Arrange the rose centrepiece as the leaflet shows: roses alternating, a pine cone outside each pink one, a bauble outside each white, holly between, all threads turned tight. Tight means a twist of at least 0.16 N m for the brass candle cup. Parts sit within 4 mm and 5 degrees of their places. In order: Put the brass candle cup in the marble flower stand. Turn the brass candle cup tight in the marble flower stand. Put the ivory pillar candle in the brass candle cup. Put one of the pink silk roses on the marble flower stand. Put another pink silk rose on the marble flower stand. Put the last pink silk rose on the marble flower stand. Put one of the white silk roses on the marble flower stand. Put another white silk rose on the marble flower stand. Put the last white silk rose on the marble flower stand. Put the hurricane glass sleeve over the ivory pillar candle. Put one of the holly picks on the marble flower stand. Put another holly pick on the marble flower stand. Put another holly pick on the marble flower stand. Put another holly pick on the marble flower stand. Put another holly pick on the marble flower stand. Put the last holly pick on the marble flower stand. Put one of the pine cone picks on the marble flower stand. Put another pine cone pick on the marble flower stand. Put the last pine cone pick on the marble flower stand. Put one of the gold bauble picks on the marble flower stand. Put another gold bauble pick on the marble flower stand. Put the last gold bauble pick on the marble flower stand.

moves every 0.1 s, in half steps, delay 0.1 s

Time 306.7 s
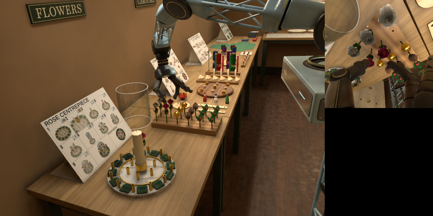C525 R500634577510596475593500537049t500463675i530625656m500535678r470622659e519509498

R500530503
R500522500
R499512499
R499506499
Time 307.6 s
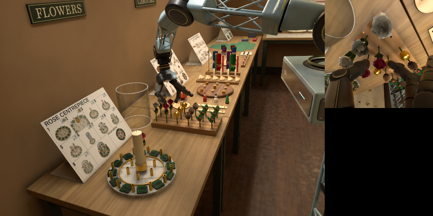C525 R501641580510597476593500537049t500463675i530625657m500535678r470622659e520514501

hold
Rt500504500m500495500
R500500500t500504500m500495500
Rt500504500m500495500
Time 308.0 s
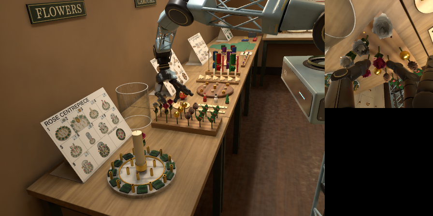C525 R500641580510597476593500537040t500466675i530625657m500530678r470624657e520514501

Rm500495500
Rt500504500m500495500
Rt500501500i500498502m500497499r500499501
Rt500502499i500494505m500496498r500494506
Rt500503499i500493506m500494498r500493506
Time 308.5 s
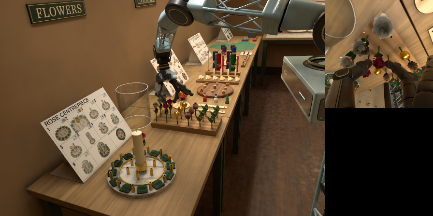C525 R500641580510597476593500537034t500469676i530623658m500526678r470623658e520514501

R500498500i500494505r500493506
R500484500i500493506m500495499r500493505
R500464500i500494505r500494505
R500438500
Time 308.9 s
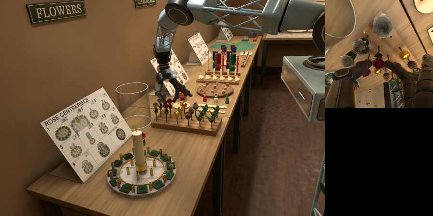C525 R500638580509597476593500537032t500469675i530616665m500525677r470615665e520511501

R500420497t500504500i500499500r500495503
R498402496500496500500i500501499r500501499e499440475
R494392489499490499500
R485390478499484499500r500499501
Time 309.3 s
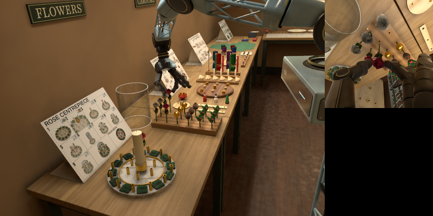C525 R500620579510597477592500539031t500470676i530611668m500525677r470613666e521499496

R475394465499476499500
R466408449499468499500t500503499r500497502
R454426432499464499500r500500499
R445452418500462497500
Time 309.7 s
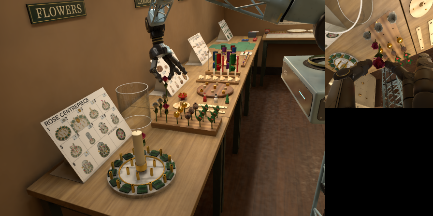C525 R494601569514597479582500557031t500471676i530611668m500524677r470610668e520486485

R441474411500460497500r500499500e476472420
R439494407499460499500r500497502e475484421
R439506407500460500500e477488426
R441514406500460500500e478492427
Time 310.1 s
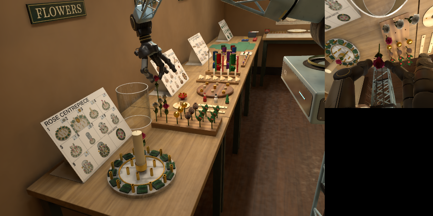C525 R483598554519597483566500575030t500471675i530611668m500524677r470609668e516482473

R445518404499460499500
R445518401499462499500
R450518401500462500500
R455516399500460500500
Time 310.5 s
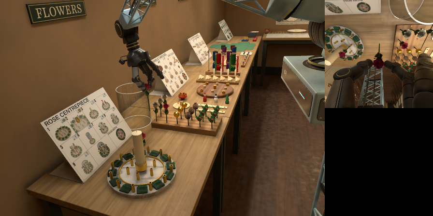C525 R472601534524597489543500590030t500471675i530611668m500524677r470608669e512480459

R457516397500460500500
R460518396500462500500e493492422
R463520396500462500500e495494421
R469518393500460500500e498492424
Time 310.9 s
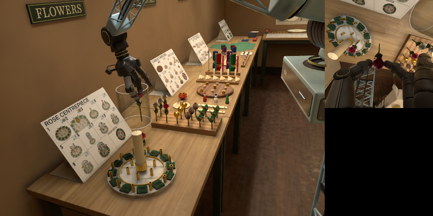C525 R463605511526597497514500599030t500471675i530611668m500524677r470608669e511477440

R470518392500460500500e504488426
R476516392500460500500e505488428
R476518392500462500500e506492429
R477520390500464500500e508494430
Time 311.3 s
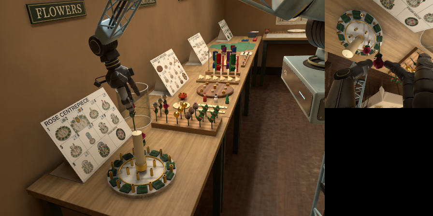C525 R458609490526597504486500599029t500471675i530611668m500524677r470608669e512475425

R480522390500468500500e508498433
R480526390500476500500e507504435
R481530397500484500500m500497500e503512442
R485532420499490499500e499516455
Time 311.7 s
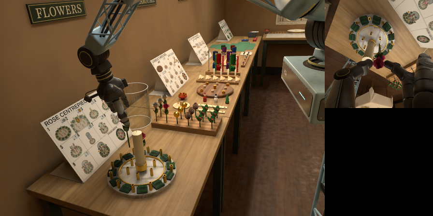C525 R454613471524597509469499595029t500471675i530611668m500524677r470608669e513475415

R488532445
R495526473499498501500t500503499m500496499
R498520490
R500512500
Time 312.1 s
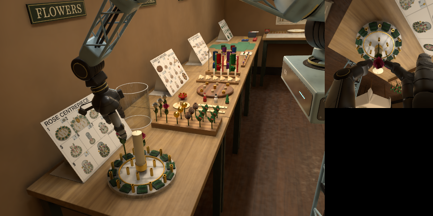C525 R452620460524597509466500594029t500472675i530611668m500523678r470608669e512479408

R501508501
hold
hold
hold
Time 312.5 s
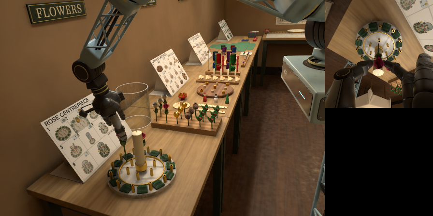C525 R453621461524597509466500594028t500472675i530611668m500523678r470608669e512479408

hold
R499514499
R497528497503500500500
R497534497
R497526500503500503500
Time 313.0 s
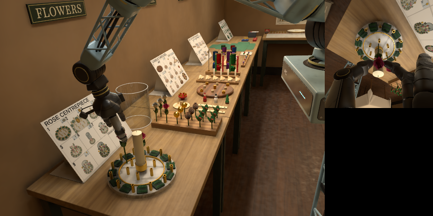C525 R452624460524597510466499594028t500472675i530611668m500523678r470608669e510483408

R501518501
R504516501
R503522500
R500526500
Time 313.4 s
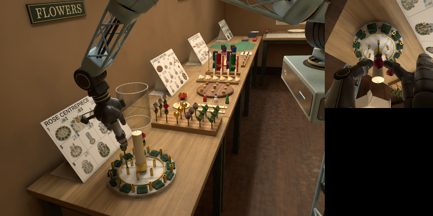C525 R452628460523597511466498594028t500472675i530611668m500523678r470608669e509485408

R500530500
R500530500
R500528500
R497518500
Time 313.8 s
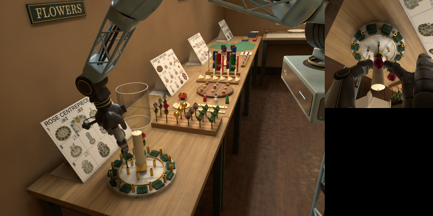C525 R452635460523597511466498594028t500472675i530611668m500523678r470608669e508489408

R500510500
hold
hold
hold
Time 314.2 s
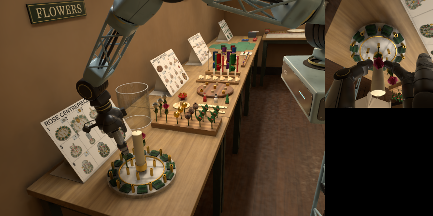C525 R452636460523597511466498594028t500472675i530611668m500523678r470608669e507490409

Rt500502500i500503498m500497499
R500498500t500501500i500501499m500499500
Rt500499500i500501500m500501500
hold
Rt500498500m500501500
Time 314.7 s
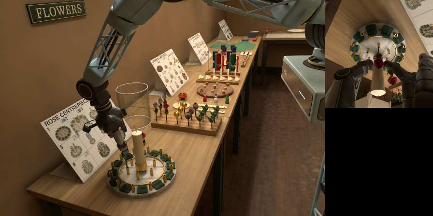C525 R452636460523597511466498594029t500472675i530612667m500524678r470608669e507489408

R500496500i500499501m500501500
R500482500499500499500t500497500m500503500
R500464503497498497500t500493500i500505496m500509500r500505496
R505438513496496499500t500492500i500509493m500509500r500511492
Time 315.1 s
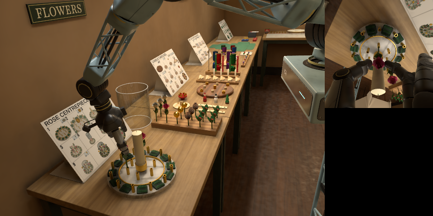C525 R452635460523597510466498594033t500470675i530611668m500525678r470608669e508489409

R511420524497492500500i500509493r500513491
R521418547499482501500i500509493m500504500
R532430568499472501500t500499501i500506495r500507495e528438526
R537452589499460501500i500504496
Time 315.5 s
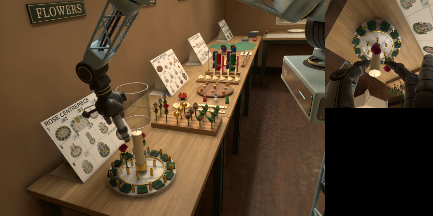C525 R455619467522597511457500590049t500462675i530621661m500534678r470621660e513474413

R541470599497454503500r500502498
R545488603497450503500t500501500i500502498r500502498
R546498606496448504500
R545508603496448504500
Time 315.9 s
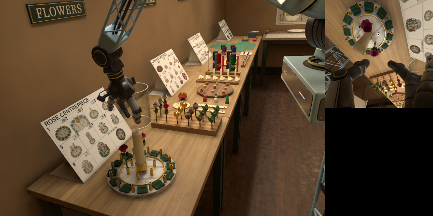C525 R462614484516598514434500575050t500462676i530624658m500535678r470622659e517467423

R546512606496448504500
R545516603497450503500r500503497
R544520602496450502500
R541522596496452502500
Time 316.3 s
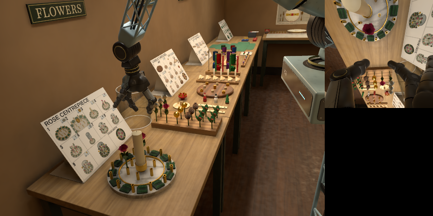C525 R472617508508598516409500542049t500463676i530625657m500535678r470622659e522460448

R541522596494454503500e527496608
R541522594494454503500r500504496e528502604
R539522592496454502500
R539524592496454502500
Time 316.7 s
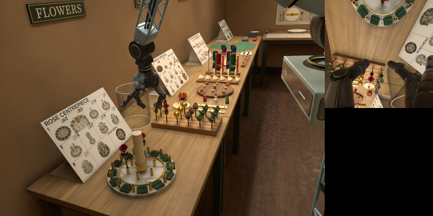C525 R480622527502599514401500510049t500463676i530625657m500535678r470622659e527461469

R539524592494454500500
R541526596494456500500
R540530598494460500500
R541534599496466502500
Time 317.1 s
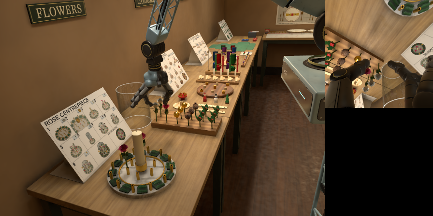C525 R487627546498599510402501478049t500463676i530625657m500535678r470622659e537465492

R538536594497476500500
R533540578499486501500
R518544545500494500500
R509542520
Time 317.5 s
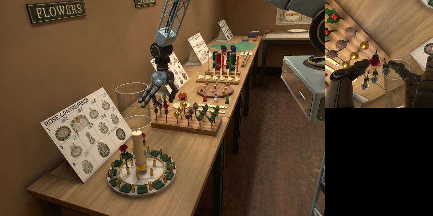C525 R494635563497600508407500463049t500463676i530625657m500535678r470622659e543473508

R500530503
R500520500
R500510500
R501508499
